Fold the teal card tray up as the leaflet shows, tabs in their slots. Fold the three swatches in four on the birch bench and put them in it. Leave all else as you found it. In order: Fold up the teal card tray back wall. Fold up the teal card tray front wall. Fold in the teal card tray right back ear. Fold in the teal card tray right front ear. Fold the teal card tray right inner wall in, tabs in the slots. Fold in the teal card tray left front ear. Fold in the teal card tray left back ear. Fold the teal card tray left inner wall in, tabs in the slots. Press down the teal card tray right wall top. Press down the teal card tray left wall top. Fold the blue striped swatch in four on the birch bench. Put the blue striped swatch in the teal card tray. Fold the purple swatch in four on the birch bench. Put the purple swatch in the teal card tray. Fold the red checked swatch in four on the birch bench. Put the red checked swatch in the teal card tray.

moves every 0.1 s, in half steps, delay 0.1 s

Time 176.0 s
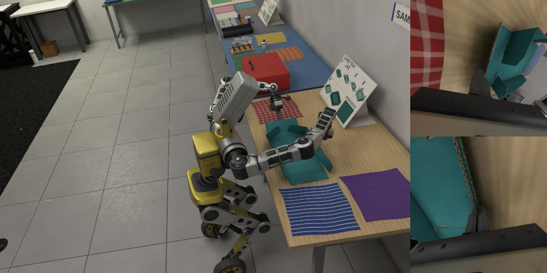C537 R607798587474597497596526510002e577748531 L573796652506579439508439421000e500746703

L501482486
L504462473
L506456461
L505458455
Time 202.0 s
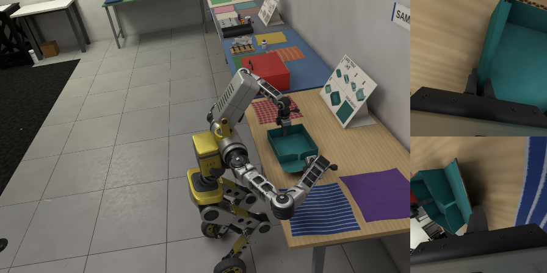C537 R585795544492579561510561422000e540754459 L574802630501600500513500401009e526723678

R496458537
R494460539
R496474527
hold
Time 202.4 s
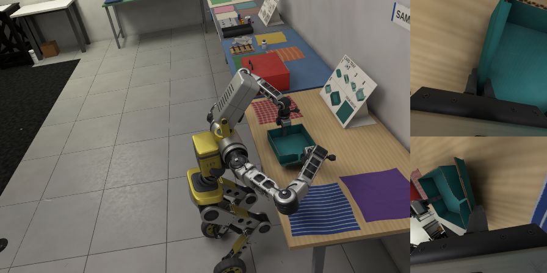C537 R584787551492579561510561422000e544751462 L574802630501600500513500401009e526722678

hold
R499500502
R499498504
R498490519
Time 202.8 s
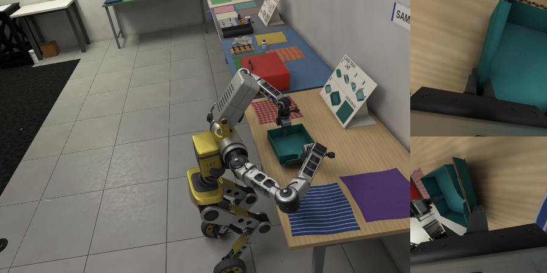C537 R584786552492579561510561422000e544751462 L574802630501600500513500401009e526722678

R497478533
R495476545
R494478549
R495482552
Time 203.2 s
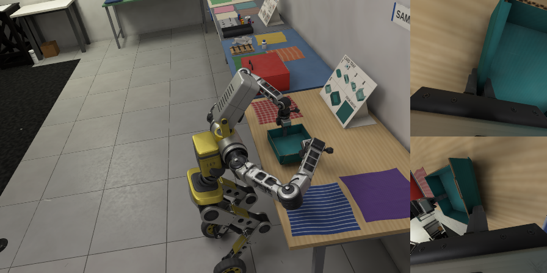C537 R583782559492579561510561422000e549748467 L574802630501600500513500401009e526722678

R495486552
R494492549e526478528
R496496543501500498514
R497500526
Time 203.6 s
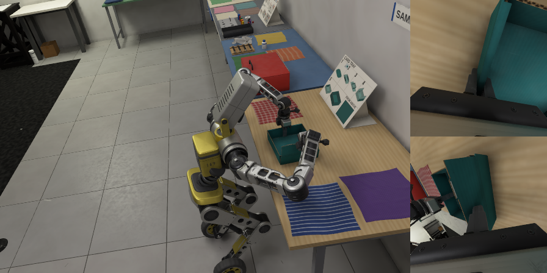C537 R582779570492579561510561422000e555744473 L574802630501600500513500401009e526722678

R498502512502500501526
R499508507
R499512507500500500515
R498518509
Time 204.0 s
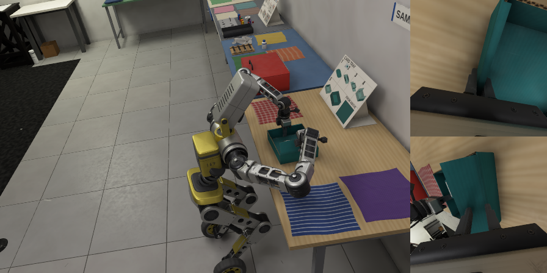C537 R581780573492579561510561422042e556744474 L574802630501600499513499401009e526723678

R498520512500500500510
R497520513
R499520514496500499507
R499522514486500499500
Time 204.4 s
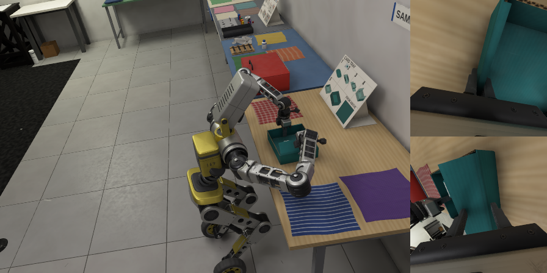C537 R581784575493579561510561422060e558744476 L574802630501600500513500401009e526722678

R498522512478500498500
R500522510477498497500
R499522507474498497500
R499524504473500499500
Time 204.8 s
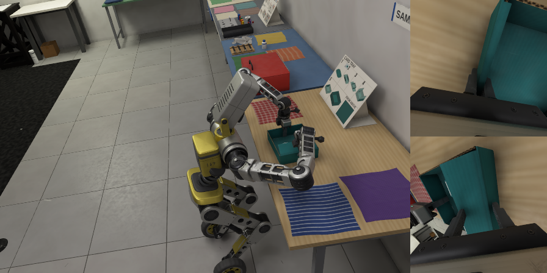C537 R581788578494587548512549413060e563740483 L574802630501600500513500401009e526722678

R500524500471500498496
R501524498473500496500
R501524498473500496493
R501522498474500497500
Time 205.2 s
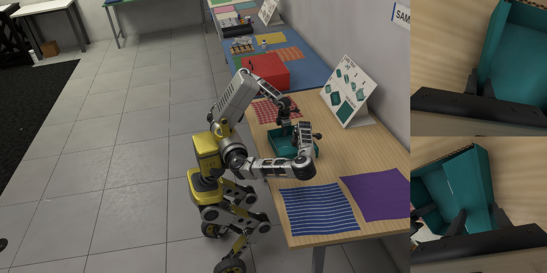C537 R581792578496595530512530405052e567735492 L574802630501600500513500401009e526722678

R500524500476500498496e512478543
R500522497478500498500
R501520498484500498500
R501514498
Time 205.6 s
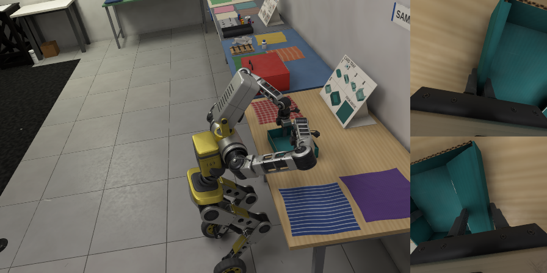C537 R581795577499599513513513402048e569731500 L574802630501600500513500401009e526722678

R501510498497500500500
hold
hold
R500510497493500499495
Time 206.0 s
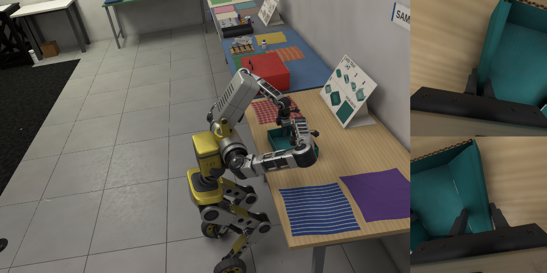C537 R581796577499599511513511401048e569731501 L574802630501600500513500401009e526722678

R499516494487500500490
R501518496484500500495
R500520497487500500494
R501518493490500500494
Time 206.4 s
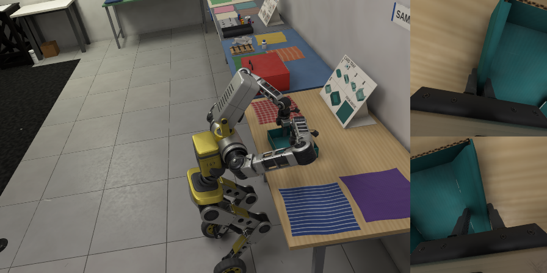C537 R581798576500600501513501401039e570730506 L574802630501600500513500401009e526722678

R501516496493498499494
R499514494
R500510497502500501492
R501508496
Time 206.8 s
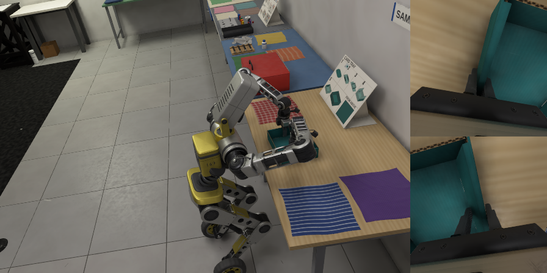C537 R581799575501600497513497401027e570730506 L574802630501600500513500401009e526722678

R501508496502500501490
R501508493502500501500
R501508493502500501490
R500508490499500502490
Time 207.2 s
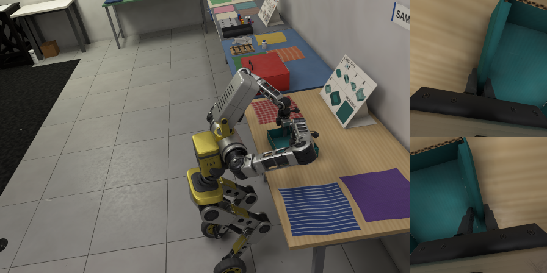C537 R581799574500600501513501401021e569731503 L574802630501600500513500401009e526722678

R500508490496500502490
R501510493494500501490
R501510493492500501491
R499510494492500501491
